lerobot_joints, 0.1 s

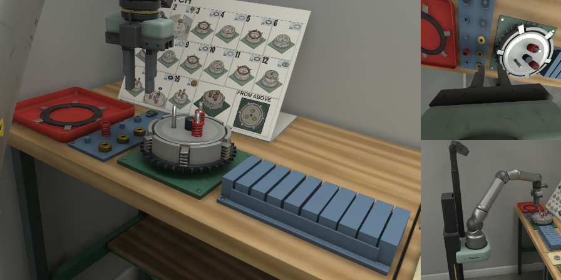R joints -27 34 2 74 -1 72 13, 570 278 129, 0 0 -100, 26 -97 0, 29. Torso joints 442. Camera 23 -224 372, 77 48 -43, 55 -83 7
{"j1.pos": -26.8, "j2.pos": 34.3, "j3.pos": 1.6, "j4.pos": 73.6, "j5.pos": -1.0, "j6.pos": 72.5, "j7.pos": 13.2, "grip.pos": 26, "t1.pos": 441.6}

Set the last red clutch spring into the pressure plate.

{"j1.pos": -31.3, "j2.pos": 38.4, "j3.pos": 1.0, "j4.pos": 69.0, "j5.pos": -0.5, "j6.pos": 72.8, "j7.pos": 22.5, "grip.pos": 26, "t1.pos": 441.5}
